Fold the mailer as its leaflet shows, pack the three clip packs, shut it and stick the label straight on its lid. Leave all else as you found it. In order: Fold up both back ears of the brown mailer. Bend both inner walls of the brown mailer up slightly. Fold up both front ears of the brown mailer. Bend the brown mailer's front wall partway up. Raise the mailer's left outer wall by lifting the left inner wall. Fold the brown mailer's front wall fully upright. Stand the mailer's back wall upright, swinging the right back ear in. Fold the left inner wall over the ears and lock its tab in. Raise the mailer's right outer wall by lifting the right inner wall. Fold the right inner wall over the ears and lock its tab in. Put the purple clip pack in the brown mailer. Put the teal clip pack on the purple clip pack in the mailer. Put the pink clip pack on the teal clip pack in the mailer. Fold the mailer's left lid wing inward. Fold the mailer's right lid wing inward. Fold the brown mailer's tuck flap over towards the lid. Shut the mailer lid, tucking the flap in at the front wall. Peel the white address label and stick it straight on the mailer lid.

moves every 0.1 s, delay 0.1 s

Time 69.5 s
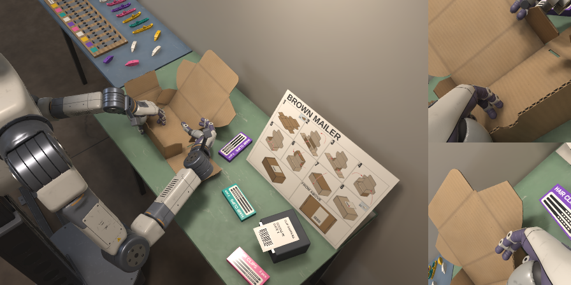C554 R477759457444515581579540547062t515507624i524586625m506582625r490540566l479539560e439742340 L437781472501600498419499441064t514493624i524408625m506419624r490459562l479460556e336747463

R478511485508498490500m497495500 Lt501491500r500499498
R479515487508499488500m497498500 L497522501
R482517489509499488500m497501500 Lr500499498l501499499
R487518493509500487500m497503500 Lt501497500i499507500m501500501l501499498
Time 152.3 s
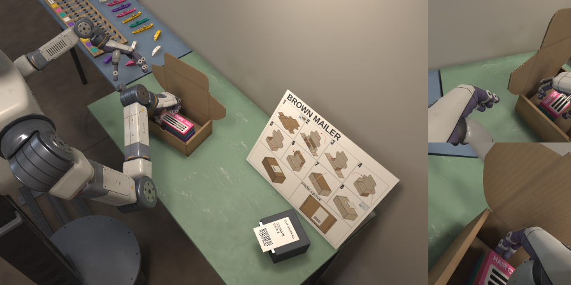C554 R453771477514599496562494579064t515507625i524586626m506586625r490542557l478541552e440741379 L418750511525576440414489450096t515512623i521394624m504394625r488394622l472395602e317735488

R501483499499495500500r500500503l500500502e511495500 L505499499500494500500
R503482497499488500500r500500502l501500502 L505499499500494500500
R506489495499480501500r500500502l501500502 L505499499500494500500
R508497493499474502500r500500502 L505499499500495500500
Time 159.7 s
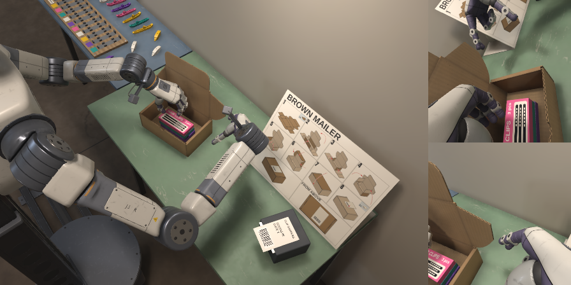C554 R504749445440576526550511586096t515487623i524606624m506606625r490540566l479540559e471720345 L459758471500600509401499516040t515480624i521426625m504426625r488425622l472423609e358730492

R491500517 L502526502500505499500
R493500507 L499523499
L500517499
L500511500
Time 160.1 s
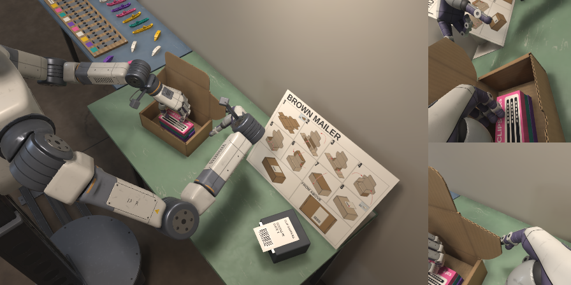C554 R502749451440576525550510586096t515487623i524606624m506606625r490540566l479540559e472721352 L460767472502599510403500524040t515481624i521426625m504426625r488425622l472423609e356731492

L499509501
L499509501
R501501501
Li501498501
Lt500500501
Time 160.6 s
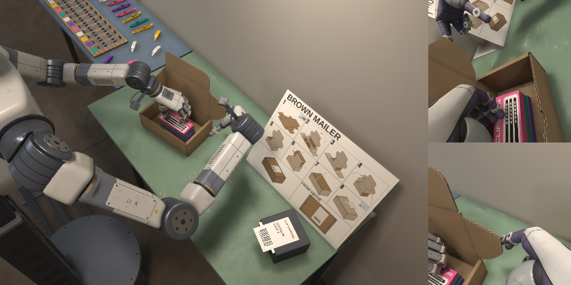C554 R502749451441576526550510586096t515487623i524606624m506606625r490540566l479540559e472721352 L460768472503599510403501524040t515481624i520427625m504426625r488425622l472423609e356731492

Li501497501
L498509501
hold
R502501502 Li501496500
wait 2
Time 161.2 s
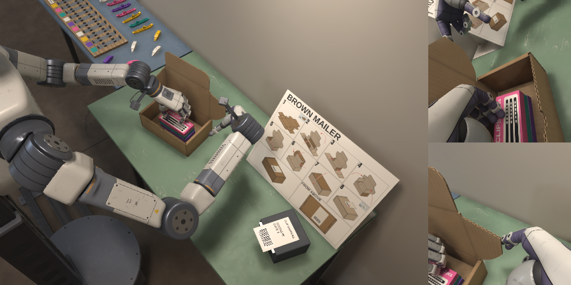C554 R502749452441576526550510586096t515487623i524606624m506606625r490540566l479540559e472721352 L460768472503599510403501523039t515480625i521426625m504426625r488425622l472423609e356731492

Li501497501
Lt500501500
R498501498
R491501493
R482501487500502500500 Lt500501500i500497501
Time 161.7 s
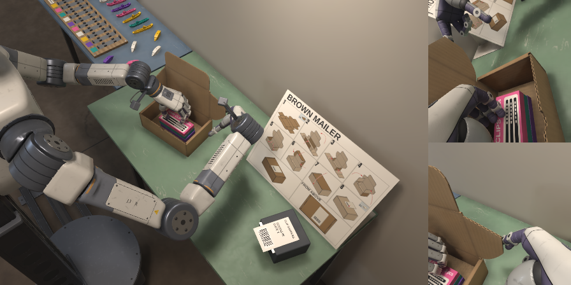C554 R501749451441576526550510586096t515487623i524606624m506606625r490540566l479540559e472721352 L460768472503599510403501524040t515481624i522426625m504426625r488425622l472423609e356731492

R474502482501504500500
R468503485502507498500
R463505492504511497500
R461507502505514497500i500498501 Lt501501500
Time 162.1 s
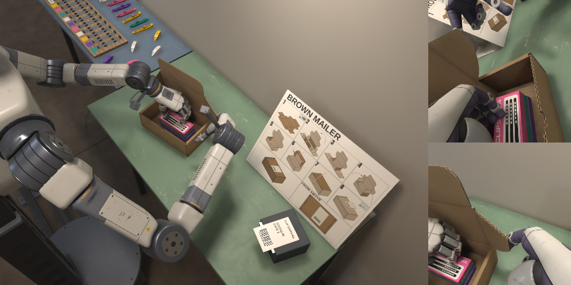C554 R489750444445577532558507581096t515487623i523608623m506606625r490540566l479540559e466724339 L460768472504599510403501524040t515481624i521426626m504426625r488425622l472423609e356731492

R460508511506515496500i501497501
R464508521506515495500i502496501
R470509528505514495500 Li500496500
R478508533504512496500i502497501
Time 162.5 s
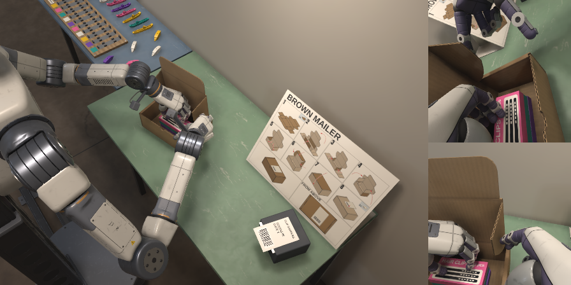C554 R474752450460577550575496566096t515487623i522607624m506606625r490540566l479540559e453733331 L460768472504599510403502524040t515481624i521426626m504426625r488425622l472423609e356731492

R489506537502508498500i502497502 Lt501500501
R498504536501504499500i502497501
R506503528i502499501
R507503517 Lt502502501
